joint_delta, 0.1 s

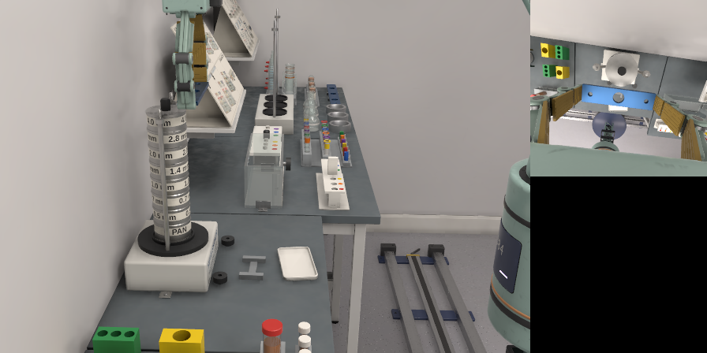R joints 3 28 98 0 55 -2, 780 -33 395, -1 0 -100, -1 -100 0, 159. Torso joints 150. Camera 595 1161 703, 3 -93 -37, -100 -4 0

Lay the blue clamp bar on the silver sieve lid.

R500501497501499500492
